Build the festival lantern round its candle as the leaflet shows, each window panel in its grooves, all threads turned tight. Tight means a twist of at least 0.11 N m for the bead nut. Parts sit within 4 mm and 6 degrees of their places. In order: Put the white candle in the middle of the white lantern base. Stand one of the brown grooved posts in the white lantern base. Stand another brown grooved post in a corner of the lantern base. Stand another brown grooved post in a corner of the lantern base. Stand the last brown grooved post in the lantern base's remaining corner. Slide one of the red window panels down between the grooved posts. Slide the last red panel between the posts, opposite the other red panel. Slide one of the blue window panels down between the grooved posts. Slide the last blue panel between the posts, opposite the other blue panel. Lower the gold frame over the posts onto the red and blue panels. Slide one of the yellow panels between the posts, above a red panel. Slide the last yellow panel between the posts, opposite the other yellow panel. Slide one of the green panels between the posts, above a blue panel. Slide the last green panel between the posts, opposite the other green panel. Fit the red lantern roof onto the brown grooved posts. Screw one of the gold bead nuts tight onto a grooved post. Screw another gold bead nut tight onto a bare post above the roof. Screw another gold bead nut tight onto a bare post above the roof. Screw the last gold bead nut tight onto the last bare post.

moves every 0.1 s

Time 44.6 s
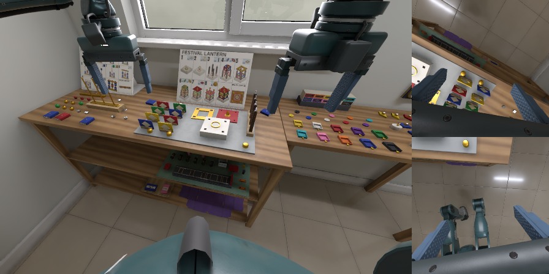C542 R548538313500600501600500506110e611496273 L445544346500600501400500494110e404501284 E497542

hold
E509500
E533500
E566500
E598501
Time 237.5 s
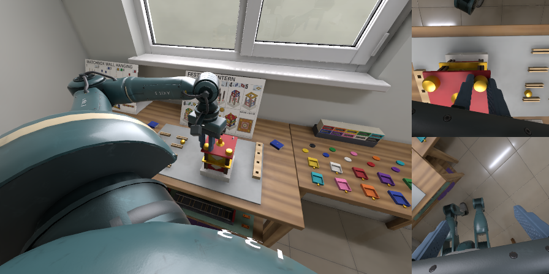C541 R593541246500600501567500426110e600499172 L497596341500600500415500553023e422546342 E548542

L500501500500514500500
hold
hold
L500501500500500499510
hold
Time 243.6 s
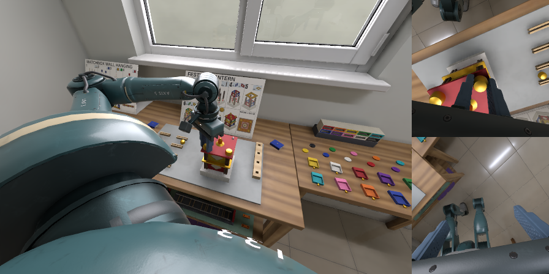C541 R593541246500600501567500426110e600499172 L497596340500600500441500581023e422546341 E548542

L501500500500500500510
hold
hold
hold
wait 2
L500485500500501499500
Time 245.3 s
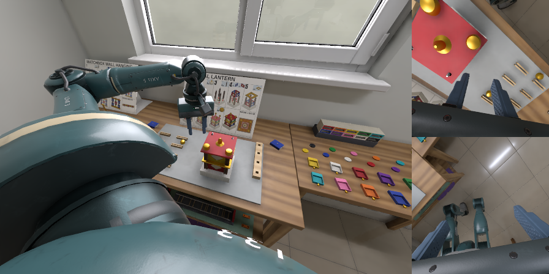C541 R593541246500600501567500426110e600499172 L487590355501600500403501475038e414542336 E548542

L485523521500447500500
L485524522500446500500
L486524521500447500500
L485524521500447500500
L485524521500447500500
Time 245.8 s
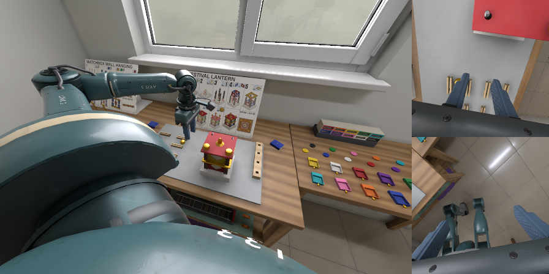C541 R593541246500600501567500426110e600499172 L479603366501600500471500404038e411540334 E548542

L486523522500447500500
L486524522500447500500
L485524522500446500500
L485523521500447501500
L487522520500450501500
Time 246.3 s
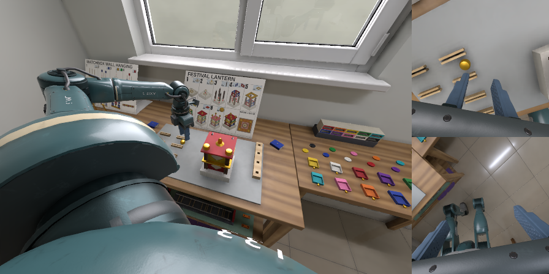C541 R593541246500600501567500426110e600499172 L471615377501600500558500419038e412542335 E548542

L489520517500456500500
L491514513500468500500
L494509508501480500500
L498504504501490500500
L499501501
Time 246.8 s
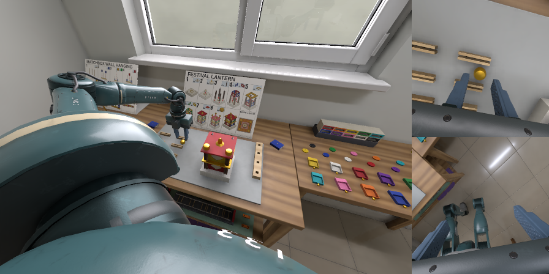C541 R593541246500600501567500426110e600499172 L466623384500600500595500468038e414544336 E548542

hold
hold
L500504500
L500509500
L500516500
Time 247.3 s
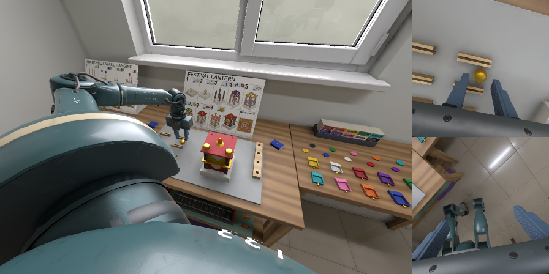C541 R593541246500600501567500426110e600499172 L466626385500600500595500469038e414544337 E548542

L500520501
L501516501
L501510500500500500462
hold
L499502500
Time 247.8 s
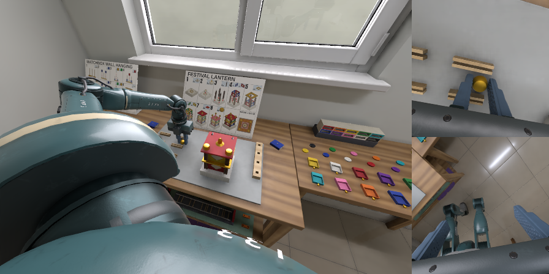C541 R593541246500600501567500426110e600499172 L466632385500600500595500469024e416547338 E548542

hold
hold
L500501500
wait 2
L500495500
L500487500
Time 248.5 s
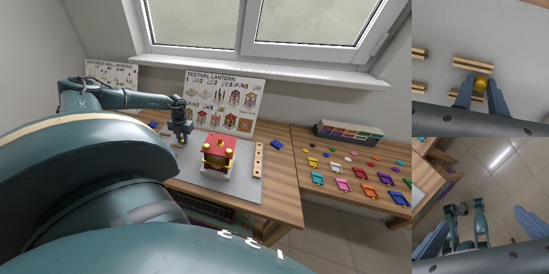C541 R593542246500600501567500426110e600499172 L466631385500600500595500469023e416546338 E548542

L504474497500497500500
L509464493500493500500
L517457488500487500500
L525454483500481500500
L530452479500478500500
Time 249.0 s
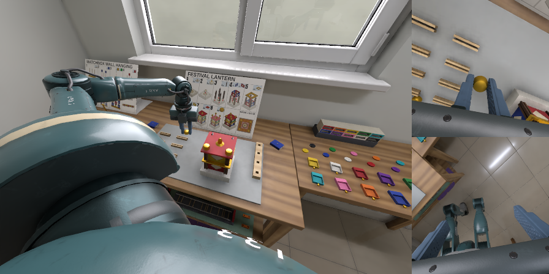C541 R593541246500600501567500426110e600499172 L475609378501600501600500492023e414542336 E548542

L532453477499476500500
L533456476499475500500
L534461476499475500500
L534472476499475500500
L533483476499474500500
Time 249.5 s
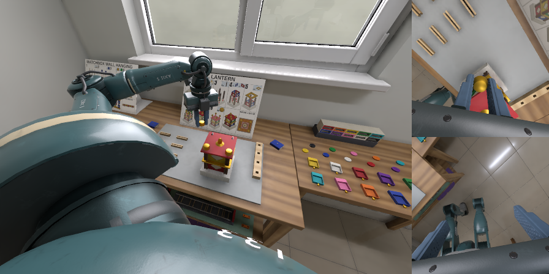C541 R593541246500600501567500426110e600499172 L492589367501600501594499534023e422547341 E548542

L531495478500476500500
L528503480500479500500
L520510485499485500500e513507506
L512514491499490499500e508502503
L506510496500495499500
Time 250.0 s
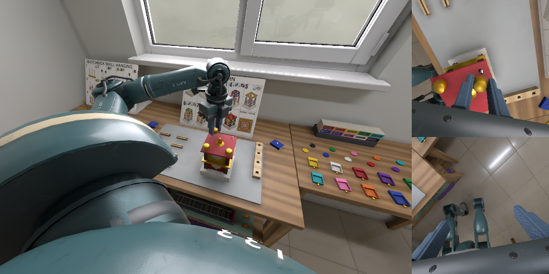C541 R593541246500600501567500426110e600499172 L505592357501600500577499564023e431551346 E548542

hold
hold
hold
L497500503
L494500505
L494501506
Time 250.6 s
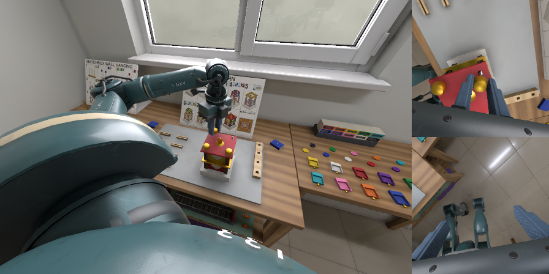C541 R593541246500600501567500426110e600499172 L504592358501600500577499564023e430551346 E548542

L496502505
L498502503
L499503501500499500500
L499504500500492500500
L500504500500485500500
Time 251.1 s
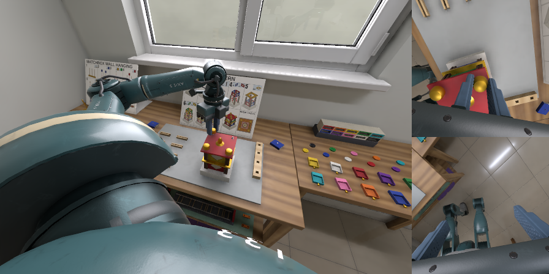C541 R593541246500600501567500426110e600499172 L502594360501600500573499568023e429550345 E548542

L500504500500481500500
L500504500500481500500
L500503500500486500500
L501503500500491500500
hold
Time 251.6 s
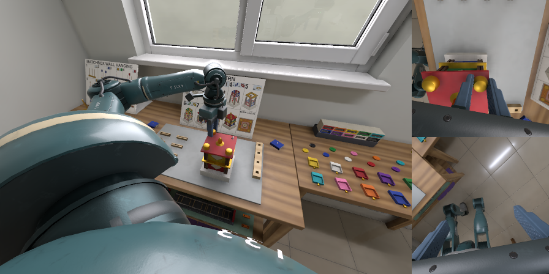C541 R593541246500600501567500426110e600499172 L502595360501600501551499586023e429551345 E548542

hold
L500503500500525500500
L501503500500550500500
L501503500500559500500
L501503500500560500500
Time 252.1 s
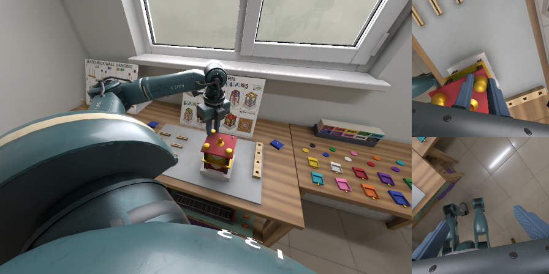C541 R593541246500600501567500426110e600499172 L503595360500600501589499545023e430551345 E548542

L501503500500561500500
L501503500500560500500
L500503500500560499500
L500503500500560499500
L501503500501560500500
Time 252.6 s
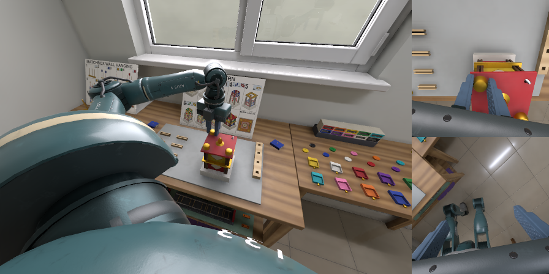C541 R593541246500600501567500426110e600499172 L503595360501600500586500448023e429551345 E548542

L501503500501561500500e499496500
L500503500500561500500
L500503500500560500500
L500503500500560500500
L500503500501561500500
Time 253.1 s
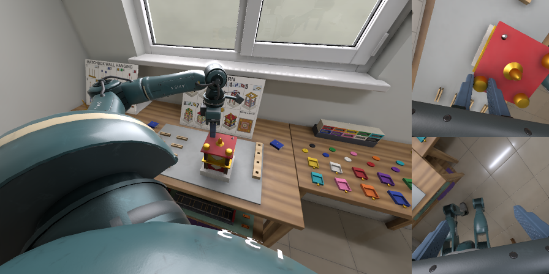C541 R593542246500600501567500426110e600499172 L503595360501600500479500402023e430551345 E548542

L500503500501560500500
L500503500501560500500
L500503500500560500500
L500503500500561500500
L500503500501560500500
